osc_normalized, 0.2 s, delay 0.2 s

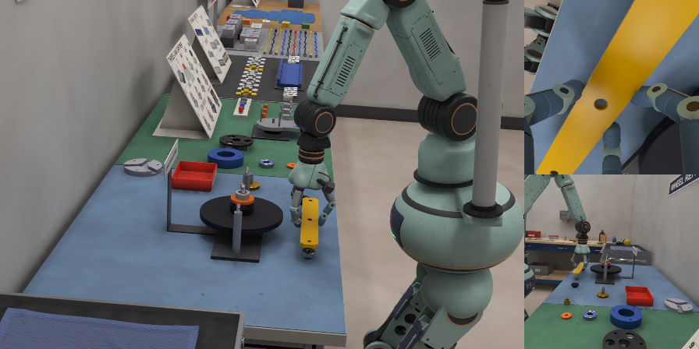R 321 188 914, 1 1 -100, 100 1 1, 44, tips 0 -37 147, 23 14 145, -23 14 145. Base. Camera 353 1841 1648, 4 -93 -36, -100 -7 6

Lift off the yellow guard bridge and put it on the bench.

[0.000, -0.001, -0.052, 0.000, 0.000, 0.000, 0.59, 0.000, 0.000, 0.000, 0.000, 0.000, 0.000, -0.002, 0.006, 0.002, 0.000, 0.000, 0.000]
